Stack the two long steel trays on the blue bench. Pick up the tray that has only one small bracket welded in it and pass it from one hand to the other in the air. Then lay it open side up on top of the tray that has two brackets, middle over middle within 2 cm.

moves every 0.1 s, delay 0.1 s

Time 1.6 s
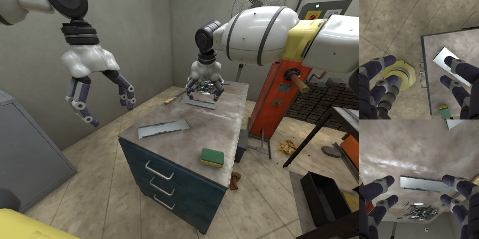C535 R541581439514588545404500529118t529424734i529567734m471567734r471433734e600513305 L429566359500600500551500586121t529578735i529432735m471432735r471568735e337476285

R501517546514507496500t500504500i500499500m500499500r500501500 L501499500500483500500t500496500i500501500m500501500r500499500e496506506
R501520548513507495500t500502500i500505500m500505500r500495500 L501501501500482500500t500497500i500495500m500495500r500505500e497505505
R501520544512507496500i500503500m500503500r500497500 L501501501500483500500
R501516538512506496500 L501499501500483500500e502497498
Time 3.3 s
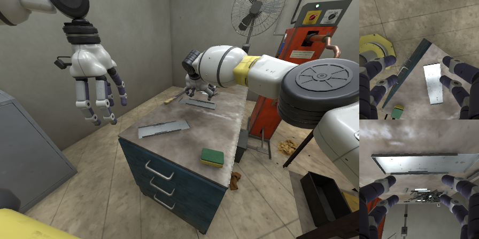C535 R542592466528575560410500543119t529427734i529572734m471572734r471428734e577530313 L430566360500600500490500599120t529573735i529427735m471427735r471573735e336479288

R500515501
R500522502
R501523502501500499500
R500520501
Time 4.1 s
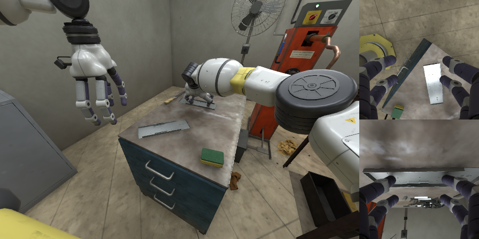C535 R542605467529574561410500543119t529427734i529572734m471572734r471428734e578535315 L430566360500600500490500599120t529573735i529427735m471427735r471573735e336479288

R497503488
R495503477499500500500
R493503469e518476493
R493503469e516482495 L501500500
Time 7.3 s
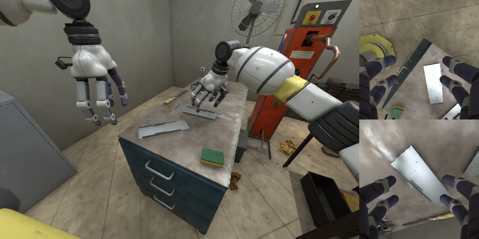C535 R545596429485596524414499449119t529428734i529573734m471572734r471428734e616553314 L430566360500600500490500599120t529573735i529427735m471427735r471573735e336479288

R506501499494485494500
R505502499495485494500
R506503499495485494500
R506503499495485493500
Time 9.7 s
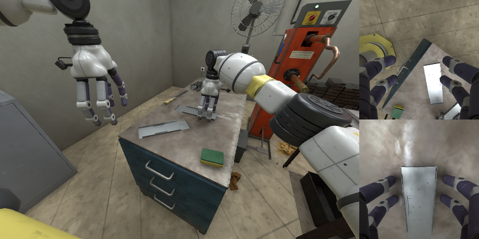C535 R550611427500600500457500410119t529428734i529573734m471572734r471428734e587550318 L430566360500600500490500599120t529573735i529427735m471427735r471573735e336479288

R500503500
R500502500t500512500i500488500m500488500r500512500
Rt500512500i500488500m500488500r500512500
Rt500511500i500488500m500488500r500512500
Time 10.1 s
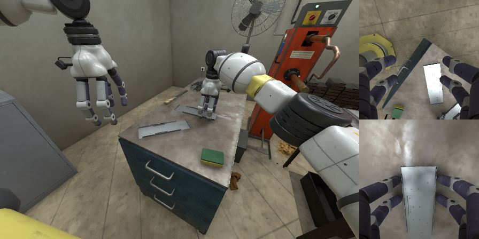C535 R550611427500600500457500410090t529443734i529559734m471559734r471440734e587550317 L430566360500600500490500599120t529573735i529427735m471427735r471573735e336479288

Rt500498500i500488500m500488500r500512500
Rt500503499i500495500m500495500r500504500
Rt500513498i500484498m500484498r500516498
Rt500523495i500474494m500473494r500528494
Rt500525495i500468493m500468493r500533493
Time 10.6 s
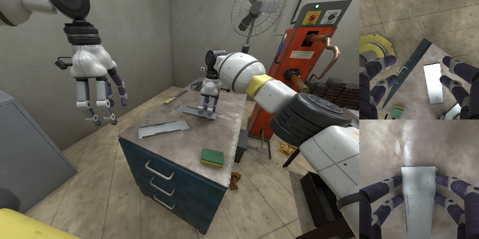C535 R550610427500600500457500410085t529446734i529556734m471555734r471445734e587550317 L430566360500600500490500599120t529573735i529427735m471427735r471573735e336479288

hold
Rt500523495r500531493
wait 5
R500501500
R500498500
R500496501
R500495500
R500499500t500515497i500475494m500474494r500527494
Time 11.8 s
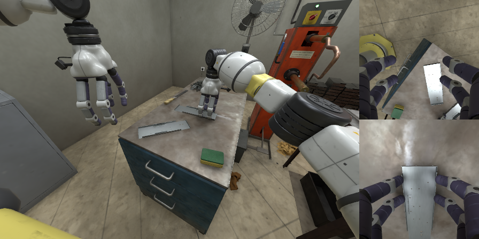C535 R550609427500600500457500410064t529456732i529546733m471546733r471452733e586548317 L430566360500600500490500599120t529573735i529427735m471427735r471573735e336479288

R501496501i500474493m500473493r500528493
R500491500t500517496i500473493m500472493r500529493 L502500503
R498484499 L507502507
R496473497 L513504514e513498514
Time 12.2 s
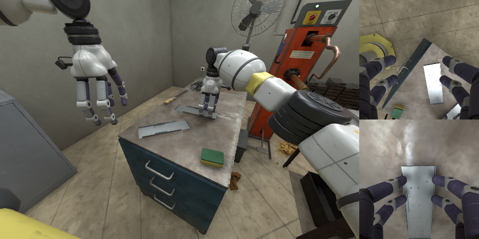C535 R550606427500600499457499410064t529456733i529546734m471546734r471452734e583546317 L431566361500600500490500599120t529573735i529427735m471427735r471573735e338478289

R494463494501498500500 L519505520e515504525
R485458487501492500500 L525507525e518508532
R477461480500488501500 L528508526e520510534
R471469473500486501500 L530507525e519515537
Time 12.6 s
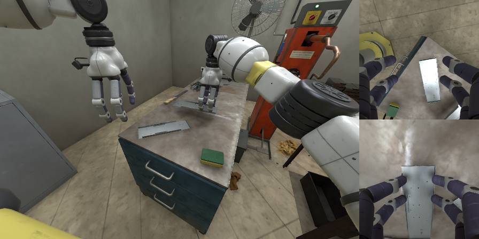C535 R545590422501600500464500407064t529456733i529546734m471546734r471452734e583538315 L440569370499600499490501599120t529573735i529427735m471427735r471573735e347480303

R467477469500485501500 L531506525e518518536
R463485466499485501500e516487496 L533506523e521515532
R461490464498486502500e513482495 L535506521e523516532
R462493464498486503500e510481494 L536504517e521519532
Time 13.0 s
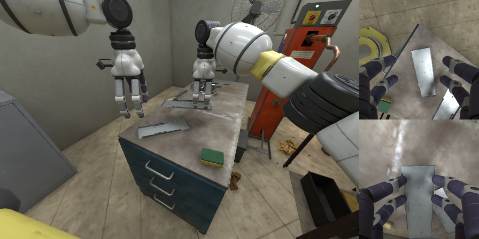C535 R530581408503600502486502401064t529456733i529546734m471546734r471452734e591532313 L454571380499600499490501599120t529573735i529427735m471427735r471573735e358487319

R465497466498487503500e507487496 L534504514e522515526
R468499470497488503500e503487496 L530503511e521506516
R474499476498491503500e501489496 L524501506e518500509
R483498484498494503500e501495498 L516499502e509502506
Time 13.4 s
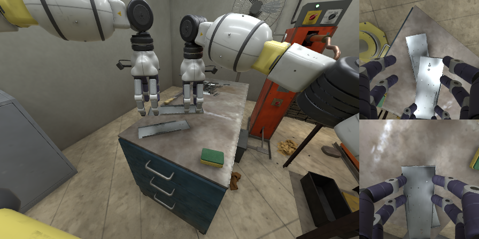C535 R514580393502600501507501400064t529456733i529546734m471546734r471452734e592525311 L469573386499600499490501599120t529573735i529427735m471427735r471573735e368490327

R490499491498496503500 L510500501e502505505
R496500497 Le498504503
L501500500
hold
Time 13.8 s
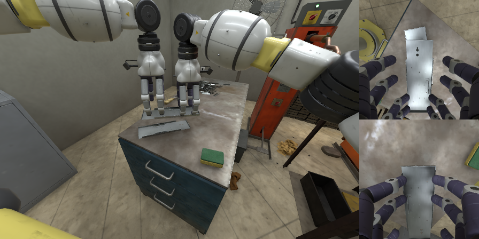C535 R511580391501600500510500401064t529456733i529546734m471546734r471452734e592525311 L472573387499600500490500599120t529573735i529427735m471427735r471573735e369492329

hold
L504505501
L508510501500500499500
L510517502
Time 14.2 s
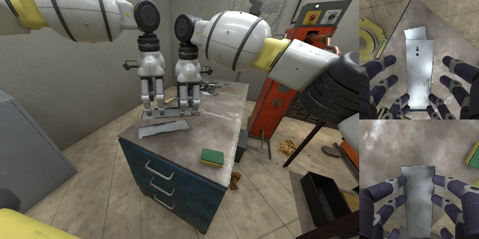C535 R511580391500600500510500401064t529456733i529546734m471546734r471452734e592525311 L473574387500600500490500599120t529573735i529427735m471427735r471573735e370493330

L510520502500500499500e504510509
L508520501e502511509
L504517500e500508506
L502510500
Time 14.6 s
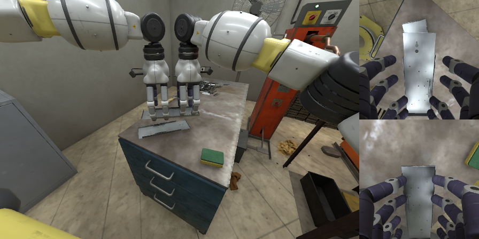C535 R511580391500600500510500401064t529456733i529546734m471546734r471452734e592525311 L477583388501600500490500599120t529573735i529427735m471427735r471573735e372496333

L501506500
hold
L500501500
hold
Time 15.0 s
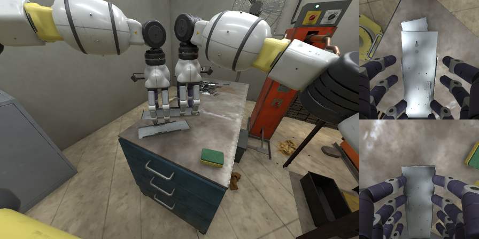C535 R511580391500600500510500401064t529456733i529546734m471546734r471452734e593525311 L477585388501600500490500599120t529573735i529427735m471427735r471573735e371497334

hold
Lt500495500i500506500m500506500r500494500
Lt500489500i500512500m500512500r500488500
Lt500489500i500512500m500512500r500488500
Lt500489500i500512500m500512500r500488500
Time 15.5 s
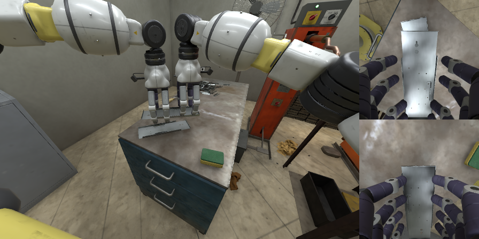C535 R511580391500600500510500401064t529456733i529546734m471546734r471452734e593525311 L477585388501600500490500599104t529565735i529435735m471435735r471565735e371497334

Lt500488500i500512500m500512500r500488500
Lt500488500i500512500m500512500r500488500
Lt500497499i500505499m500505499r500495499
Lt500489497i500518496m500518496r500483496
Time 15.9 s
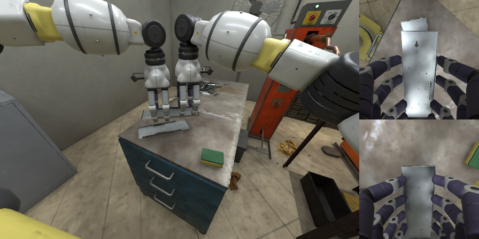C535 R511580391500600500510500401064t529457733i529546734m471546734r471452734e592525311 L477585388501600500490500599085t529555734i529444734m471445734r471556734e371497334

Lt500481495i500530493m500530493r500471493
Lt500477495i500533492m500533492r500467492
R500499500500500501500
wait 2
R500500500500500500500t500513497i500477494m500477493r500525493
Rt500497500i500496499m500495498r500507498
Rt500480502i500517501m500517501r500485501
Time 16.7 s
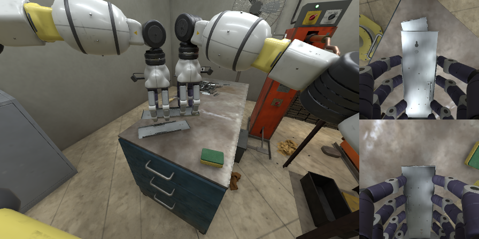C535 R511580391500600500510500401064t529456733i529546734m471546734r471452734e593525311 L477585388501600500490500599085t529555734i529444734m471445734r471556734e372497334

Rt500473502i500525501m500525501r500478501
Rt500479501i500524501m500524501r500477501
Ri500512500m500511500r500489500 L500499500
Ri500503499r500497499
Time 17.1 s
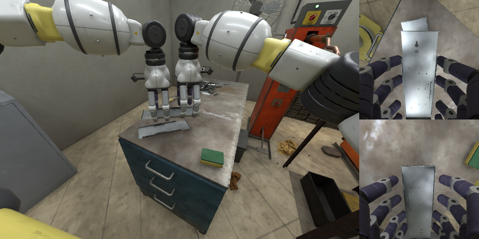C535 R511580391500600500510500401115t529430735i529570735m471570735r471430735e593525311 L477585388501600500490500599085t529555734i529444734m471445734r471556734e372497334

hold
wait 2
R500496500i500500501
R500490500
R503479499
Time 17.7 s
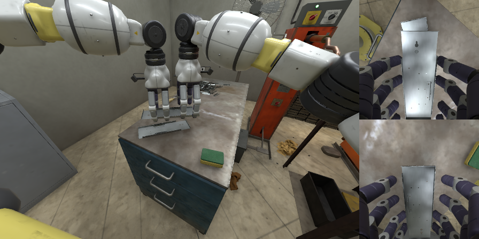C535 R511579391500600500510500401115t529430735i529570735m471570735r471430734e592524311 L477585388501600500490500599085t529555734i529444734m471445734r471556734e372497334

R510469499e498478492
R522467500e507473489 L497499499500499499500
R535474501e521481490 L491500498500497499500
R544484501 L485508497500494500500
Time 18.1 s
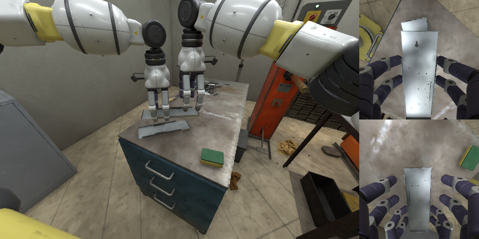C535 R518567391500600500510500401115t529430735i529570735m471570735r471430734e596515307 L476585387501600500489500599085t529555734i529444734m471445734r471556734e370497333

R548493501e536491491 L479519496500491500500
R549496500e536488488 L479526496500490500500
R546496499e534493489 L487527497500491499500
R546498500e531499491 L494524498500493500500
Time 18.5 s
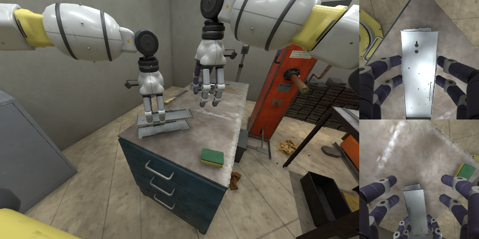C535 R539563391500600500510500401115t529430735i529570735m471570735r471430734e613511302 L468594386501600501475500597085t529555734i529444734m471445734r471556734e363499332

R541500501 L498517499
R531500499 L499508500
R520499499
R510500500 L500499500
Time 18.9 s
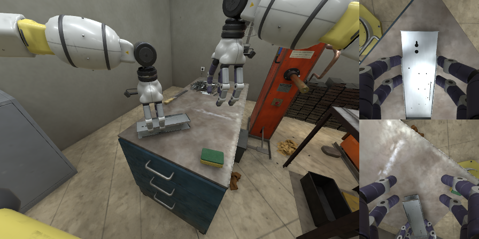C535 R554563391499600500510500401115t529430735i529570735m471570735r471430734e623512299 L467601386500600501471500596085t529555734i529444734m471445734r471556734e362501332

hold
hold
hold
L500499500
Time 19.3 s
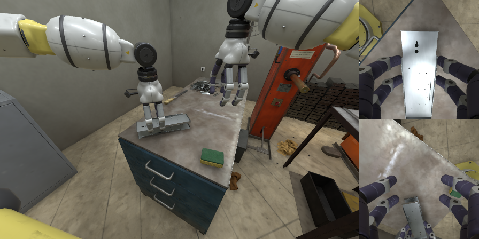C535 R556563391500600500510500401115t529430735i529570735m471570735r471430734e623512300 L467601386500600500471500596085t529555734i529444734m471445734r471556734e363501332

hold
hold
L500498500
hold
hold
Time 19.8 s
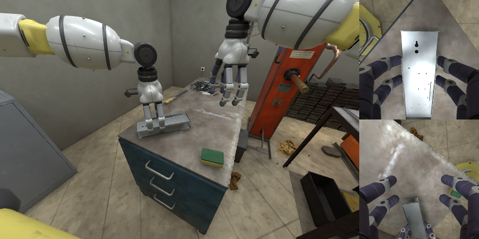C535 R556563391500600500510500401115t529430735i529570735m471570735r471430734e622512300 L467601386500600500471500596085t529555734i529444734m471445734r471556734e363500332

hold
L500504500
L500509500
L500513500501500499500
L500514500e494509503
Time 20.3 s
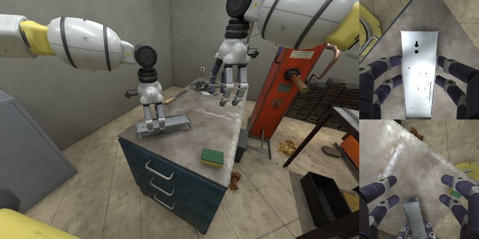C535 R556563391500600500510500401115t529430735i529570735m471570735r471430734e622512300 L467604386500600500471500596085t529555734i529444734m471445734r471556734e363501333

L500512499e495508503
R500500500 L500510499500500499500
L500507500
L500504500
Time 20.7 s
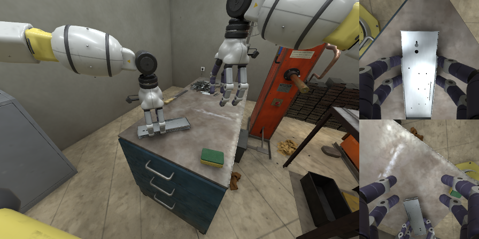C535 R556563391500600500510500401115t529430735i529570735m471570735r471430734e623512300 L467609385501600501471499596085t529555734i529444734m471445734r471556734e362504334

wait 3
L500501500t500484497i500525495m500525495r500475495
Lt500494499i500508499m500508499r500491499
Lt500501500i500499500m500499500r500501500
Lt500503500i500497500m500497500r500503500
Lt500505500i500496500m500496500r500505500
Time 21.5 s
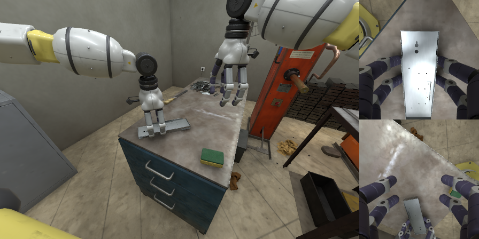C535 R556563391500600500510500401115t529430735i529570735m471570735r471430734e623512300 L467610386501600501471499596090t529558734i529442734m471442734r471558734e362504334

Lt500517500i500484500m500483500r500516500
Lt500525500i500474500m500474500r500526500
Lt500519500m500479500r500520500
L500496500i500486500m500490500
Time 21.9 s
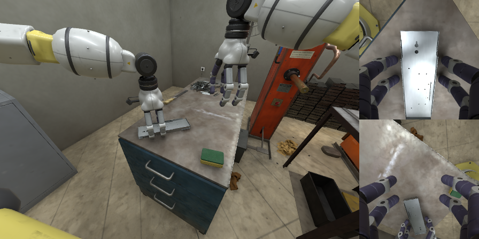C535 R556563391500600500510500401115t529430735i529570735m471570735r471430734e623512300 L467610386501600501471499596137t529582735i529419735m471419735r471581735e362504334

L499491500i500497500
L498482499
L496473499e495493493
L490465497i500501500e491491489
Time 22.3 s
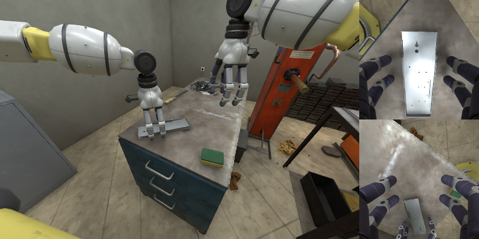C535 R556563391500600500510500401115t529430735i529570735m471570735r471430734e623512300 L466605385502600501471499596142t529583735i529415735m471417735r471583735e360502332

L484461495e487490486
L478460493e482491483
L473464492e479493482
L472471491e479496483
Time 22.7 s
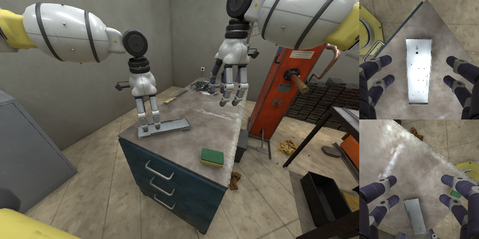C535 R556563391500600500510500401115t529430735i529570735m471570735r471430734e623512300 L457586382502600502471499596142t529583735i529416735m471417735r471583735e352498324

L474477492e481498485
L480486495
L487492497
L494497498
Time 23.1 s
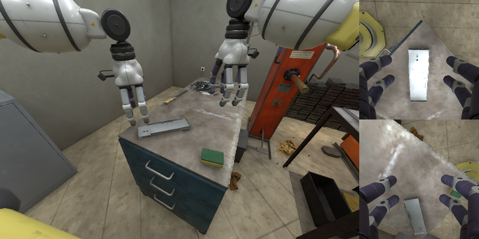C535 R556563391500600500510500401115t529430735i529570735m471570735r471430734e623512300 L449578380503600502471499596142t529583735i529416735m471417735r471583735e344498319

hold
hold
hold
hold
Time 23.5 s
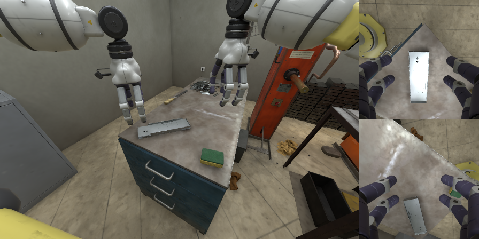C535 R556563391500600500510500401115t529430735i529570735m471570735r471430734e623512300 L448578380502600501471499596142t529583735i529416735m471417735r471583735e345498319

hold
L500501500
hold
hold
hold
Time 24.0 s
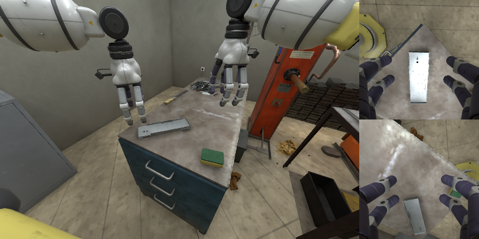C535 R556563391500600500510500401115t529430735i529570735m471570735r471430734e623512300 L448578380501600501471499596142t529583735i529416735m471417735r471583735e345498319

hold
hold
hold
hold
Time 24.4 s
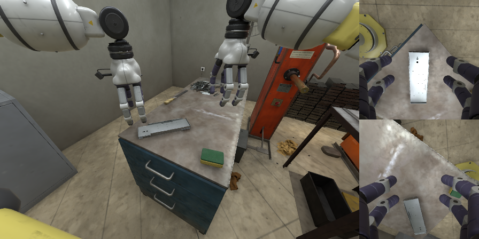C535 R556563391500600500510500401115t529430735i529570735m471570735r471430734e623512300 L448578380501600501471499596142t529583735i529416735m471417735r471583735e345498319

hold
hold
hold
hold
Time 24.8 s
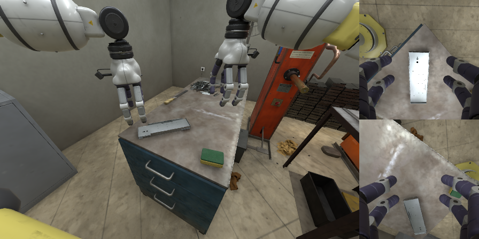C535 R556563391500600500510500401115t529430735i529570735m471570735r471430734e623512300 L448578380501600501471499596142t529583735i529416735m471417735r471583735e345498319

done
